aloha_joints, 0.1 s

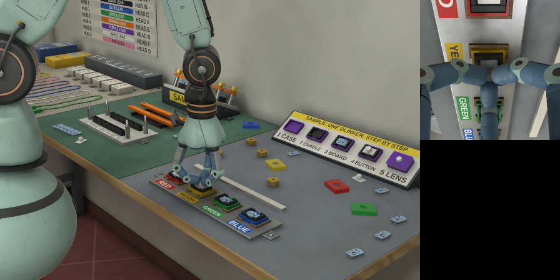R joints 26 23 133 13 18 -9, 291 -159 829, 0 0 -100, 87 -50 0, 6, tips 0 -12 133, 10 5 133, -9 4 133. Torso joints 253. Base. Camera -369 -965 1327, 60 71 -36, 76 -65 0
[0.461, 0.394, 2.314, 0.235, 0.306, -0.161, 0.04, 0.000, -0.012, 0.133, 0.010, 0.005, 0.133, -0.009, 0.004, 0.133, 0.253, 0.000, 0.000, 0.000]

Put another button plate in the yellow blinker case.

[0.461, 0.395, 2.313, 0.235, 0.306, -0.161, 0.00, 0.000, -0.010, 0.131, 0.008, 0.003, 0.131, -0.007, 0.003, 0.131, 0.253, 0.000, 0.000, 0.000]
